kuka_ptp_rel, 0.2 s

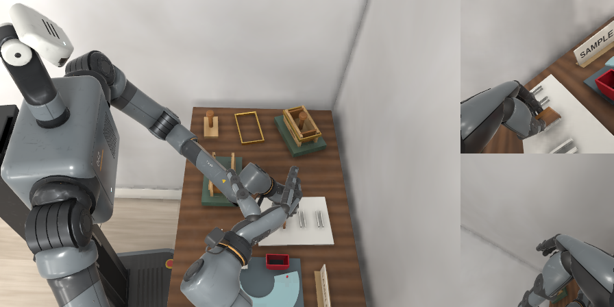R joints 7 44 24 120 -76 59 -118, 467 -194 1443, 5 100 3, 99 -5 -10, 96, tips 17 -13 122, 29 106 123, 6 107 125, -18 107 121. L joints 29 12 -51 78 -2 -62 56, 607 -9 925, 5 0 -100, -99 10 -5, 7, tips 17 -33 123, 24 -57 125, 6 -55 125, -13 -40 67. Torso joints 825. Camera 364 -571 2024, 7 60 -80, 99 -11 0

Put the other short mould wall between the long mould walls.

L: PTP_REL {A1 0.06, A2 0.06, A3 0.19, A4 0.53, A5 0.16, A6 -0.52, A7 -0.24}
L: GRIP(5.1)
L: SET_thumb({thumb_x 0.0, thumb_y 3.5, thumb_z 0.1})
L: SET_index({index_x -0.3, index_y 2.9, index_z 0.1})
L: SET_middle({middle_x 0.0, middle_y -2.1, middle_z 0.2})
